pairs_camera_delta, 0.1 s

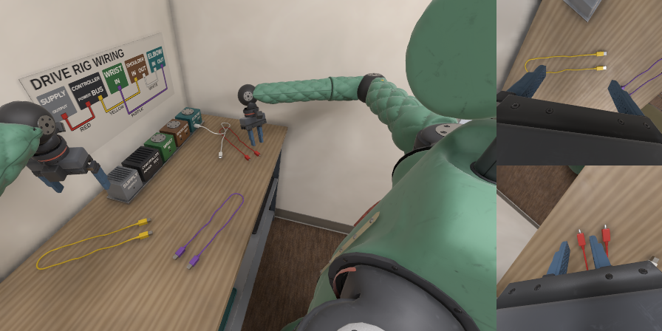R 40 -109 1062, 20 90 39, -80 38 -47, 36. L -438 54 615, -1 65 76, 100 -6 7, 110. Base. Camera 1485, 0 -77 -64

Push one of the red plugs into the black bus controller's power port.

R: position x=-1 y=+4 z=+4 | L: position x=+0 y=+0 z=+0
